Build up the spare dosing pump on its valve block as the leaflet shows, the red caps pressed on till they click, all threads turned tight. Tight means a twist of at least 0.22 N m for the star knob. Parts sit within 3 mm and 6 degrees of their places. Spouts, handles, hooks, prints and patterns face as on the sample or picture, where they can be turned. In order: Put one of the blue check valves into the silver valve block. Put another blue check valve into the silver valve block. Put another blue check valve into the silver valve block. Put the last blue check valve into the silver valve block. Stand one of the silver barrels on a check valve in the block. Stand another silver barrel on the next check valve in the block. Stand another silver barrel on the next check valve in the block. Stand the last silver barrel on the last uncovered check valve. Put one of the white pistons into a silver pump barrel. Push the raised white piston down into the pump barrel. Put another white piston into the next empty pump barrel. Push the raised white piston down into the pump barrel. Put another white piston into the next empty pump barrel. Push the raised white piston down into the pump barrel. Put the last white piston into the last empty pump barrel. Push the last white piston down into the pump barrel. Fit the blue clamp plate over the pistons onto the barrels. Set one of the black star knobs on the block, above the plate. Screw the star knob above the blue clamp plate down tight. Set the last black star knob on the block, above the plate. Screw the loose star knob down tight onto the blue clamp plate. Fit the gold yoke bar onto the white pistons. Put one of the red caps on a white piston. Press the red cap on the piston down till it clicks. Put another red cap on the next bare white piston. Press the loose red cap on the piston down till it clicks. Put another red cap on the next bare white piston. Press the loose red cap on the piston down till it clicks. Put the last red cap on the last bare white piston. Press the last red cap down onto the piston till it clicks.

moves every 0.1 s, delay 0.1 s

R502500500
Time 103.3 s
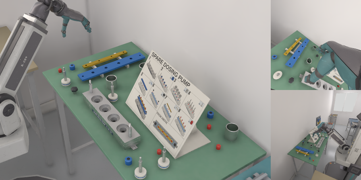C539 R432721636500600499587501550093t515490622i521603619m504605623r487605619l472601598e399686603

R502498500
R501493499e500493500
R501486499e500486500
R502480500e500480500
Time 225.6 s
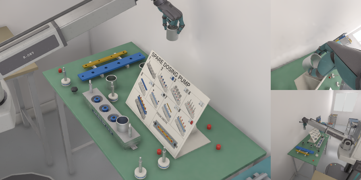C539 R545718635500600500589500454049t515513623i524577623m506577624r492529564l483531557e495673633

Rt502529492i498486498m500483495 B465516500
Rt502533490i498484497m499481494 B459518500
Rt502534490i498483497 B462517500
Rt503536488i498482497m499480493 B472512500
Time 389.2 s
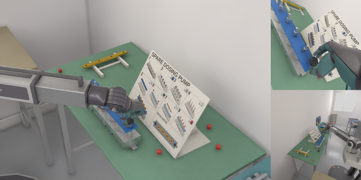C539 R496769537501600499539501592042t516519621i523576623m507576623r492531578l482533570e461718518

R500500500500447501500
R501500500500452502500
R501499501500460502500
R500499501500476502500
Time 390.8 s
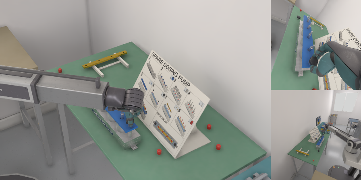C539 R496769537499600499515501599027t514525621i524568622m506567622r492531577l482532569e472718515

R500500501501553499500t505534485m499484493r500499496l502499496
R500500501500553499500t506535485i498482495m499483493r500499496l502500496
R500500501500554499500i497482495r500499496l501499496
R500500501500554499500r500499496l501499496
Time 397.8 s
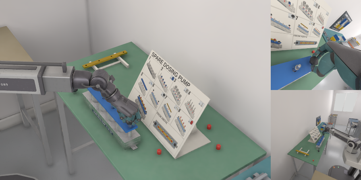C539 R495769536499600501589501455026t512527621i524568623m506567622r492528566l483530557e445718548

R502500501499554500500
R502499501499555500500
R501499500499554501500
R501500500500554501500
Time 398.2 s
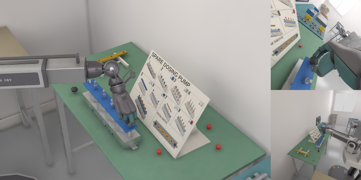C539 R495769536501600501529500404026t512526621i524568623m506567622r492529565l483530557e461718561

R501499500500553501500
R502499500500549501500
R502499500500541501500
R501499500500524501500
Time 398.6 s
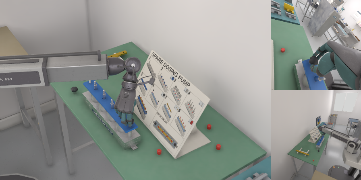C539 R495769536501600500457501410026t513526621i524568623m505567622r492529565l483530557e480718561

R501499500500509501500
hold
hold
R501499499500499500500t506526490i498486497m500489496
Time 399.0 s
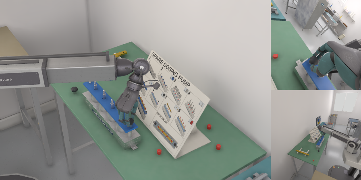C539 R495769537500600500444500417026t513526621i524568623m505567622r492529565l483530557e483718560

Rt502509498i499495499m500496499
R501499499500497500500t500499500i500501500m500501500r500499500
R501499500500493500500r500500501
R501500500500482500500i500501500m500501500r500500499
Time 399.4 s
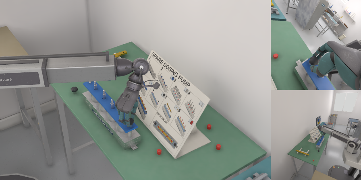C539 R495769536500600500446500416029t513525622i523569623m505568622r492528565l483530557e482718560

R501500500499470500500t500500499i500501500m500501500r500500499
R501500500499459500500t500498500i500503500m500503500r500500499
R501500500500451500500t501493500i500506500m501507500r500500503l500500502
R500500500500447500500t501495500m501507500r500500505l500500505
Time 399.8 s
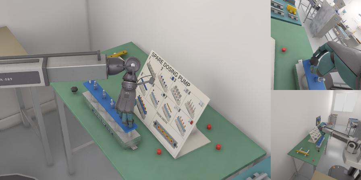C539 R496769536500600500494500400034t513523621i524572623m505571622r492528565l483530557e466718562

R500500500500446499500m501504500r499502508l500501510
R500500500500446499500t501500500i500501500r499501506
R500500501500447499500
R501500501500447499500r500501503
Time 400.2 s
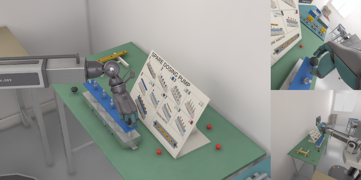C539 R496769536499600500568501427043t514519621i524576623m506576622r492530574l483531566e448718552

R501500500500446499500r500501503l500501502
R501500500501446499500l500501502
R501500500501447499500r500501502l500501502
R501500500501447499500l500501502
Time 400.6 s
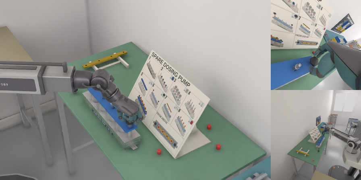C539 R496769536499600499600501497042t515519621i524576623m506576622r492531577l482532568e444718535

R501499501501446499500l500501502
R501499501501446500500
R501500501501446501500
R501500501501446501500l500500501
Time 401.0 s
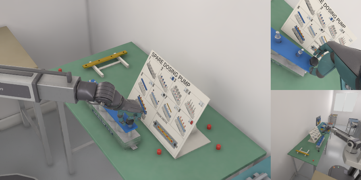C539 R496769537500600498571501570042t515519621i524576623m506576622r492531578l482533570e457718520

R501499501501446501500
R501499501501446501500
R500500501501447501500
R500500500500452502500
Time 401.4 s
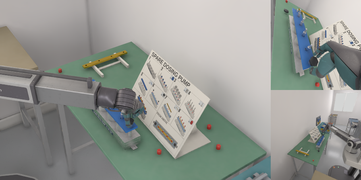C539 R496769537501600499499501600042t515519621i524576623m506576622r492531578l482533570e477718516

R500500501500460502500
R501499501500476502500
R501499501500491501500
hold
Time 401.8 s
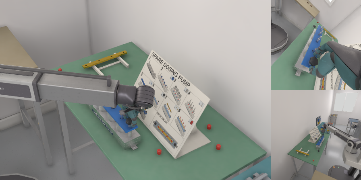C539 R496769537500600500454500589042t515519621i524576623m506576622r492531578l482533570e487718519

hold
Rt500501500i500499500
R500501501500501501500t500504500i500496500m500496500
R500501500500503501500t500508500i500492500m500493500
R500500500500507500500t500510500i500490500m500490500
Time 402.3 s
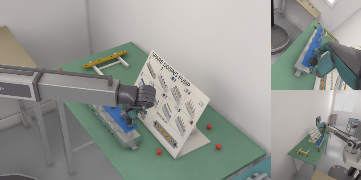C539 R496769537500600500454500589038t515521621i524574623m506574622r492531578l482533570e488718519

R500499501500518500500t501507499i500497500m500498500r500500498
R500500501500530500500t503519494i499493499m500494498r500499496l501499497
R500500501500541500500t505531486i498487496m499489495l501499496
R500500501501550499500t506533485i498485496m499487495r500499496
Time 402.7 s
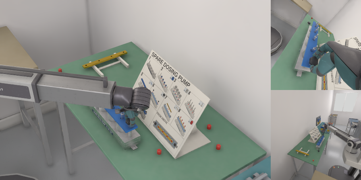C539 R496769537499600500478500597029t513525622i524569623m506569622r492531577l482532569e482718516

R500500501501553499500t507535484i498481494m499484494r500499496l502499496
R500499502500554499500i498481495r500499496l501500496
R500499502500554500500r500499496l501500496
R500500502500554499500r500499496l501499496
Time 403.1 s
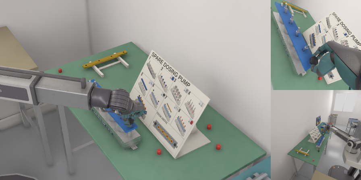C539 R496769536499600500560501580026t513527621i524568623m506567622r492530572l483531563e456718519

R500500501500554499500r500499496l501500496
R500500501500554499500t508535484r500499496
R501500502500554499500r500499496l500500498
R501500502499554500500r500500496l500500498
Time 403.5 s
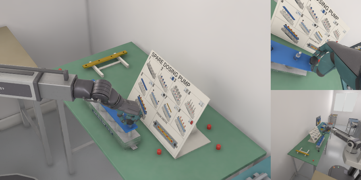C539 R496769536499600501599501513026t513527621i524568623m506567622r492528568l484531559e444718534

R501500502499554500500
R501500502499554500500
R501500501499554500500t509535484i497481495r500500497
R502500501499554500500
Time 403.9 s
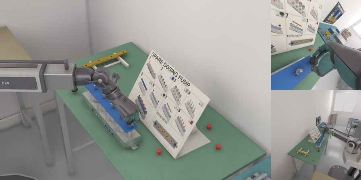C539 R495769536499600501584501446026t513527621i525568623m506567622r492528565l483531557e446718548

R502500501499554500500
R502500501499554500500
R502500500500554501500
R502500500500553501500
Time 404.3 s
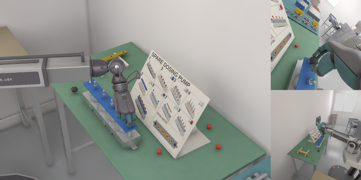C539 R495769536501600500509500400026t514527621i524568623m505567622r492528564l483531556e466718562

R502499500500549501500t507534484m500486494
R501499500500541501500
R501499500500524502500t507533485
R501499499500509501500
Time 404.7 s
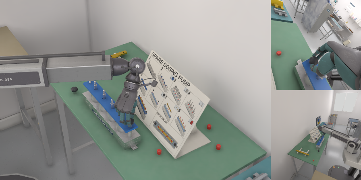C539 R495769537501600500447500415026t514527621i524568623m506567622r492528564l483531556e482718561

R501499499
hold
R501499499500500501500t506525490i497486496m500490496
Rt502509498i499495499m500497499r500500499
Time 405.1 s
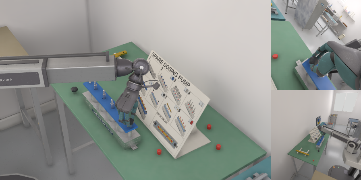C539 R495769537500600500444500417026t514527621i524568623m506567622r492528564l483531556e483718560

R501499499500499500500t500499500i501500500m500501500r500500501
R501499500500497500500i501501500r499500500
R501500500500493500500m500501500r500500499
R501500500500482500500t500500499i500501500m500501500r500500499
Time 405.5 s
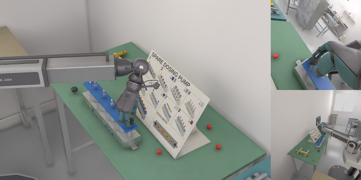C539 R495769536500600500448500414030t514524622i525570623m506569622r492528565l483531557e482718561

R501500500500470500500t500498500i500503500m500503500
R501500500500458500500t501493500i500506500m500508500r500500503l500500503
R501500500499450500500t501493500i499505500m500509500l499500505
R500500500499447499500t501496500m500505500r499502507l499501510
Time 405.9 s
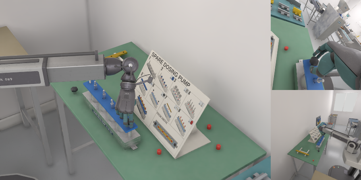C539 R496769536499600500504500400042t514519622i525575623m506576622r493528567l483531559e466718562

R500500500500447499500t501500500m500500501r499501506l500500506
R500500500500446499500
R500500501500446499500r500501503l500500505
R500500501500446499500r500501503
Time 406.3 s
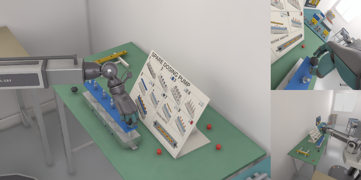C539 R496770536499600500575501434042t515519622i524576623m506576623r492529574l482531566e448718552

R501499500500446499500r500501503
R501499500501446499500r499501503l500501502
R501500500501447499500
R501500500501447499500l500501502
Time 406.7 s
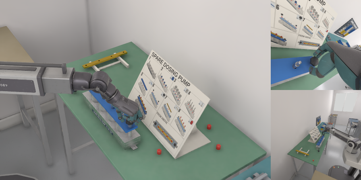C539 R496770537499600499600501508042t515519622i524576623m506576623r491531578l482531569e444718534

R501500500501446500500
R502499501501445500500
R502499501501446500500
R501500501501446500500
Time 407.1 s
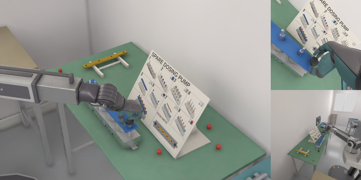C539 R496769537500600499563501577042t515519622i524576623m506576623r491531578l481532570e457718519

R500500501501446501500
R500500500501446502500
R501499500500447502500
R501499501500452501500
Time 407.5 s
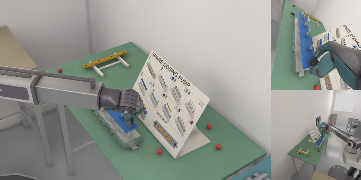C539 R496770537501600499498501600042t515519622i524576623m506576623r491531578l481532570e472718515

R501499501500459501500
R500500501500475502500
hold
hold
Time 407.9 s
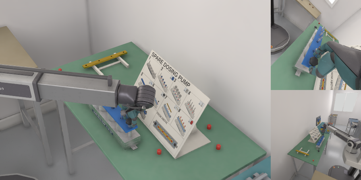C539 R496769537500600500452500588042t515519622i524576623m506576623r491531578l481532570e487718519

hold
Rt500501500i500499500m500498500
R501499500500501500500t500505500i500495500m500494500
R501499500500503500500t500508500i500492500
R501500501500507500500t500510500i500495500m500494500
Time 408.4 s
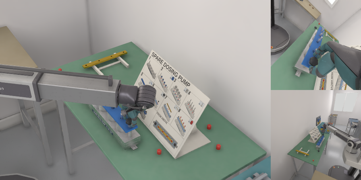C539 R496769537500600500453500588036t515521622i524573623m506572623r491531578l481532570e488718519

R500500501500518500500t500503500i500495500m500494500
R500500501500530500500t500505499m500497499r500500499
R500501501501542500500t503519494i499490498m500491496r500499496l501500497
R500501500501550500500t505532487i498484496m500486494l502499496
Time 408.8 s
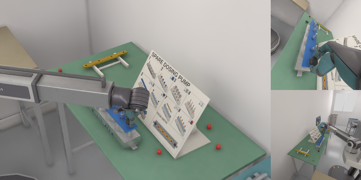C539 R496769537499600500494500600028t514524622i524568623m506567623r491531578l482532570e477718515

R500500501500553500500t506536484i497483495m500484493r501499496
R500500501500554499500t507536484i497481495m499482493r501499496l502500496
R500500501500555499500r500499496l502500496
R500500501500555499500r500499496
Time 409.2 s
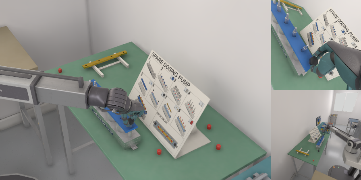C539 R496769536499600500567501574026t513526622i524567623m505566622r492530573l483531564e456718519

R500500501500554499500t507535484m500483493r500499496l501499496
R500500501500554499500t506532486i498483495m500485494r500499496l500499496
R500501502500554499500t506529489i498484496m500487495r500499496
R500501502500554500500t506527490i498485496m500488495r500499496l500500498
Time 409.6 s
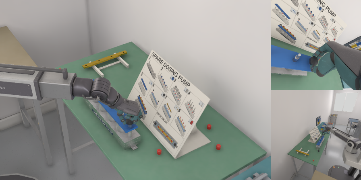C539 R496769536499600501599501513026t514526622i524567623m505566623r492529569l484530560e446718530

R500500502500554500500t506525491i498486497r500500496l500501498
R501500502499555500500t506524491
R501500502499555500500t505524492i498486497m500488496r500500497
R501500501499555500500m500489496r500500497
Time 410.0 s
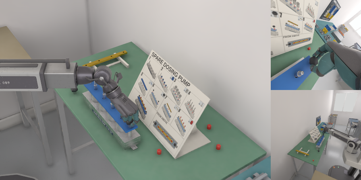C539 R495769536500600501571501430027t514526622i524568623m506567623r492528566l483531557e448718552

R501500501499554501500
R502500501499554501500
R502500501499554501500
R501500501500554501500
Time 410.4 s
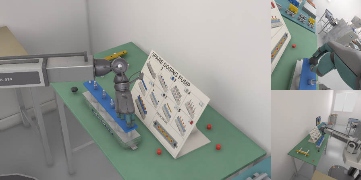C539 R495769536501600500499500400027t514525622i524568623m506567623r492528564l483531557e467718562

R501500501500549501500
R502500501500541501500
R502500500500525501500
hold
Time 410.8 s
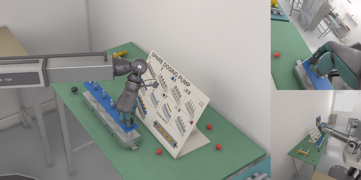C539 R495769536501600500444500417027t514526622i524568623m506567623r492528564l483531557e482718561

R501500500
hold
Rt504518494i499490498m500491497
Rt501506498i500496499m500497499r500500499
R501500500500499500500t500499500i500501500m500501500r500500501
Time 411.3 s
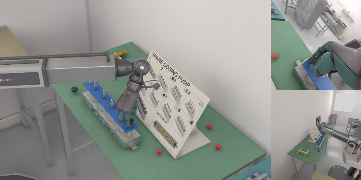C539 R495769536500600500444500417027t514525622i524568623m506567623r492528564l483531557e483718560

R501500500500497500500r499500500
R501500500500494500500i499501500m500501500r500500499
R501500500500483500500t500499500i500501500m500501500r500500499
R501500500500470500500t500498500i500503500m500503500
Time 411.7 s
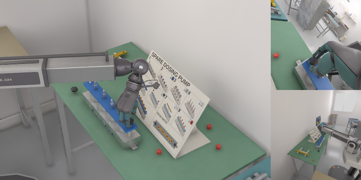C539 R496769536500600500455500411031t514523622i524570623m506569623r492528565l483531557e480718561

R501500500500458500500t500494500i500507500m500507500r500500503l500500503
R501500500499450499500t501495500m500508500l500500505
R500500500499447499500t501497500i500503500m500505500r499502509l499501510
R500500501500446499500m500501500l499501506
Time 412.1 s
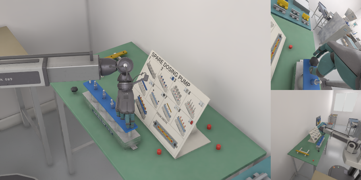C539 R496769536500600500523500403043t515519622i524577623m506577623r492529570l482531562e461718561

R500500501500446499500t500501500r499501505
R500500500500446499500r500501503l500501502
R500500500500446499500r500501504l500501505
R501500500500447499500
